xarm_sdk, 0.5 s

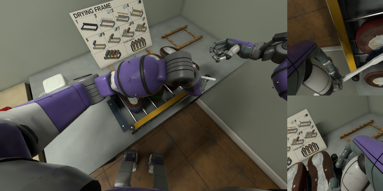R 544 -262 192, -13 81 -57, 99 12 -5, 13, tips 17 27 107, 17 67 108, 6 44 74, -10 40 66. L 415 -194 184, 73 -63 -27, 48 19 86, 0, tips 15 -37 124, 20 -51 124, 5 -52 125, -12 -53 122. Base. Head 6 63. Camera 132 6 536, 45 5 -89, 10 -100 0
right.set_servo_cartesian([544.1, -261.6, 192.4, -174.7, -54.8, 92.6])
right.set_gripper_position(113)
right.move_thumb(17.1, 27.4, 106.6)
right.move_index(17.4, 66.6, 107.9)
right.move_middle(6.4, 43.8, 74.3)
right.move_ring(-10.0, 40.3, 66.1)
left.set_servo_cartesian([415.1, -194.3, 183.8, 107.4, 26.3, 57.3])
left.set_gripper_position(0)
left.move_thumb(14.6, -37.0, 123.9)
left.move_index(20.1, -51.0, 124.5)
left.move_middle(4.9, -52.4, 125.0)
left.move_ring(-11.6, -52.9, 122.0)
base.move(0.0, 0.0, 0.0)
head.move(5.7, 63.0)

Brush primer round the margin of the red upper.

right.set_servo_cartesian([544.3, -261.3, 192.6, -174.7, -54.8, 92.5])
right.move_thumb(17.1, 27.5, 106.6)
right.move_middle(6.4, 43.8, 74.4)
right.move_ring(-10.0, 40.3, 66.2)
left.set_servo_cartesian([382.5, -202.6, 187.5, 107.5, 26.6, 57.4])
left.move_thumb(20.6, -74.0, 104.0)
left.move_index(19.3, -31.6, 114.1)
left.move_middle(4.3, -44.7, 121.4)
left.move_ring(-10.6, -44.0, 117.0)
head.move(5.7, 62.9)
